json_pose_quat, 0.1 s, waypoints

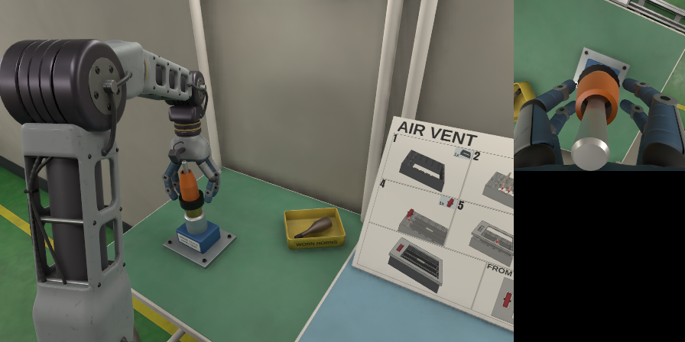R 727 189 150, -19 -9 -98, -38 92 -1, 68, tips 18 -42 147, 18 42 147, -18 41 147, -18 -41 147. Camera 241 -374 684, 66 50 -55, 57 -82 -6
{"arm": {"position": [0.727, 0.189, 0.150], "rotation": [0.104, 0.193, -0.975, 0.025], "gripper": 0.068, "thumb": [0.018, -0.042, 0.147], "index": [0.018, 0.042, 0.147], "middle": [-0.018, 0.041, 0.147], "ring": [-0.018, -0.041, 0.147]}}

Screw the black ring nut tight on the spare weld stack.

{"arm": {"position": [0.718, 0.198, 0.150], "rotation": [0.090, 0.527, -0.843, 0.065], "gripper": 0.067}}
